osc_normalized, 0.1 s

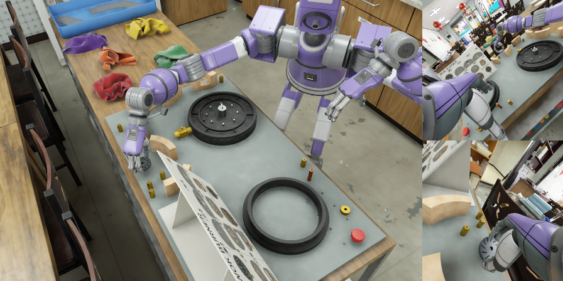R 706 -402 58, 0 1 -100, 99 16 0, 49, tips 15 15 124, 24 79 125, 6 79 125, -10 41 57. L 399 172 247, 0 0 -100, -71 70 0, 96, tips 15 12 123, 21 -106 124, 4 -106 125, -13 -107 122. Base. Camera 1280 175 967, -61 -32 -73, -43 90 -4

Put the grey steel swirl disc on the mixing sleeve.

[-0.045, 0.022, 0.129, 0.000, 0.002, 0.105, 0.28, 0.000, 0.000, 0.000, 0.000, 0.000, 0.000, 0.000, 0.000, 0.000, 0.000, 0.000, 0.000, 0.000, 0.000, 0.000, 0.000, 0.000, 0.000, -1.00, 0.000, 0.000, 0.000, 0.000, 0.000, 0.000, 0.000, 0.000, 0.000, 0.000, 0.000, 0.000, 0.000, 0.000, 0.000]
